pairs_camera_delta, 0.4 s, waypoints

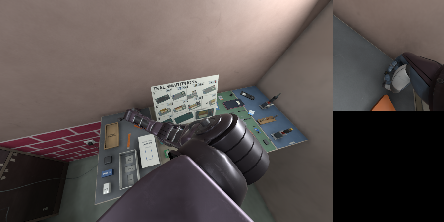R -226 41 824, 0 55 84, -12 -83 54, 2, tips 14 29 90, 15 51 91, 5 36 62, -8 34 55, -18 33 50. Base. Camera 709, 0 -55 -84

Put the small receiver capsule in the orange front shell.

position x=+0 y=+2 z=+1 rotation rx=+0.0 ry=-0.2 rz=-0.1 grip=+1 thumb thumb_x=+0 thumb_y=-4 thumb_z=+0 index index_x=+0 index_y=-6 index_z=+0 middle middle_x=+0 middle_y=+0 middle_z=+0 ring ring_x=+0 ring_y=-1 ring_z=+0 little little_x=+0 little_y=+0 little_z=-1 | base forward=+0 left=+0 turn_left=+0.0
